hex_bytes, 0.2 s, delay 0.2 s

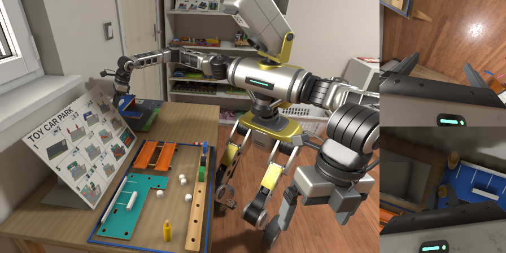R -360 480 996, -35 92 -15, -38 1 93, 21. L 244 372 278, 0 100 0, 99 0 11, 110. Base. Camera 613, 1 51 86, 100 -2 0

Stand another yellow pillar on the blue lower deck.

7F9800812800800800FFF800800800800800800000800800800
